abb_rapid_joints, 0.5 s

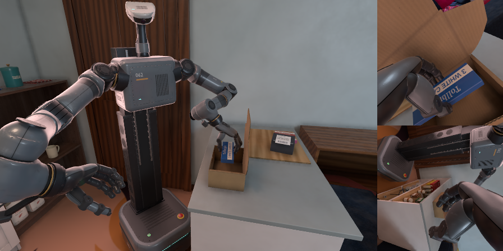R joints 44 57 -15 59 112 -116 -148, 576 -376 244, 35 56 -75, -85 53 0, 45, tips 17 16 123, 26 78 124, 6 78 124, -15 78 121. L joints 29 59 -62 133 16 -103 112, 457 192 140, 1 1 -100, -76 -65 -2, 50, tips 17 -12 124, 26 -78 125, 6 -79 124, -15 -79 121. Torso joints 654. Base. Camera 1007 -453 597, -74 56 -37, 61 79 -1
T_ROB_R: MoveAbsJ [44.2,56.8,-15.0,58.6,112.0,-115.8,-148.3], vmax, fine, tool0;
T_ROB_R: g_MoveTo 45.2;
T_ROB_R: Set_thumb [17.0,16.2,123.3];
T_ROB_R: Set_index [26.4,77.8,124.4];
T_ROB_R: Set_middle [5.6,78.0,124.4];
T_ROB_R: Set_ring [-15.4,78.2,121.2];
T_ROB_L: MoveAbsJ [28.9,58.9,-62.1,133.4,15.6,-103.3,112.2], vmax, fine, tool0;
T_ROB_L: g_MoveTo 49.6;
T_ROB_L: Set_thumb [16.8,-12.5,123.9];
T_ROB_L: Set_index [26.4,-78.4,124.7];
T_ROB_L: Set_middle [5.6,-78.7,124.3];
T_ROB_L: Set_ring [-15.4,-78.8,120.7];
Set_torso [654.4];
Set_base [0.0,0.0,0.0];

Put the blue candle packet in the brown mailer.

T_ROB_R: MoveAbsJ [44.3,56.9,-15.0,58.6,112.0,-115.8,-148.2], vmax, fine, tool0;
T_ROB_R: g_MoveTo 45.5;
T_ROB_R: Set_thumb [17.0,15.9,123.3];
T_ROB_R: Set_index [26.1,77.8,124.3];
T_ROB_R: Set_middle [5.6,78.6,124.2];
T_ROB_R: Set_ring [-15.8,78.0,121.2];
T_ROB_L: MoveAbsJ [26.1,56.2,-68.2,123.4,8.6,-94.1,114.6], vmax, fine, tool0;
T_ROB_L: g_MoveTo 34.7;
T_ROB_L: Set_thumb [18.0,-33.8,120.8];
T_ROB_L: Set_index [25.5,-65.5,122.7];
T_ROB_L: Set_middle [5.6,-71.2,123.0];
T_ROB_L: Set_ring [-15.5,-75.7,120.2];
